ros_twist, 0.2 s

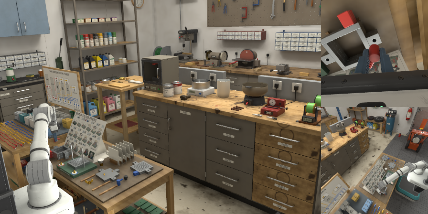R 441 628 129, 5 4 -100, 29 95 5, 20. Base. Camera -426 -1359 954, 68 68 -29, 70 -72 -5

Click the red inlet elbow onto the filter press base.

twist: {linear: {x: -0.075, y: -0.194, z: 0.012}, angular: {x: -0.05, y: 0.18, z: -1.80}}
gripper: {position: 0.000}
cmd_vel: {linear: {x: 0.000, y: 0.000}, angular: {z: 0.00}}
